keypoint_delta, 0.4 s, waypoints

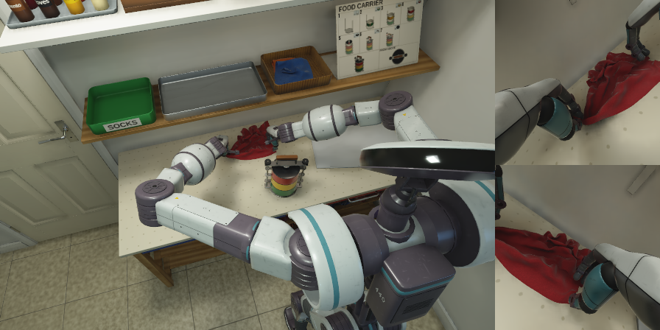R 107 1196 984, 0 100 2, -29 -2 96, 33, tips 21 31 153, 30 84 154, 6 84 155. L -150 1187 920, -1 100 8, 2 8 -100, 0, tips 21 -54 150, 31 -71 154, 6 -64 151. Base. Camera 2036, -2 81 58, 100 2 0

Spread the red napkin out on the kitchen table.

R501510496498499509503500491t500505500i500497501m500494500 Lt503485494i499515494m500501499
